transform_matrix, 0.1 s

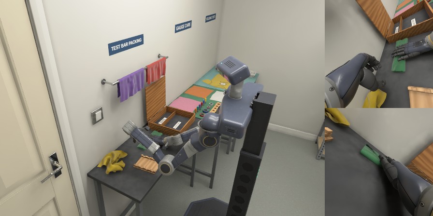R 548 3 757, 40 0 -92, 92 -4 40, 29, tips 55 104 74, 27 143 97, 4 153 102, -17 144 98, -40 125 82. L 594 159 931, 9 -15 -98, -56 81 -18, 40, tips 15 -20 124, 21 -74 125, 4 -74 125, -13 -75 121, -28 -77 110. Base. Camera -173 1129 1831, 44 -76 -48, -86 -50 1
right matrix: 0.037 0.915 0.401 0.548 0.999 -0.040 -0.002 0.003 0.014 0.400 -0.916 0.757; gripper: 0.029; thumb: 0.055 0.104 0.074; index: 0.027 0.143 0.097; middle: 0.004 0.153 0.102; ring: -0.017 0.144 0.098; little: -0.040 0.125 0.082
left matrix: -0.820 -0.565 0.094 0.594 -0.573 0.806 -0.151 0.159 0.009 -0.177 -0.984 0.931; gripper: 0.040; thumb: 0.015 -0.020 0.124; index: 0.021 -0.074 0.125; middle: 0.004 -0.074 0.125; ring: -0.013 -0.075 0.121; little: -0.028 -0.077 0.110
base: 0.000 0.000 0.000

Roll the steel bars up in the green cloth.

right matrix: 0.038 0.922 0.386 0.547 0.999 -0.036 -0.013 0.002 0.002 0.387 -0.922 0.752; gripper: 0.032; thumb: 0.056 0.102 0.078; little: -0.041 0.124 0.083
left matrix: -0.820 -0.565 0.093 0.594 -0.573 0.806 -0.151 0.159 0.010 -0.177 -0.984 0.931; thumb: 0.015 -0.019 0.124; middle: 0.004 -0.075 0.125; ring: -0.013 -0.076 0.121
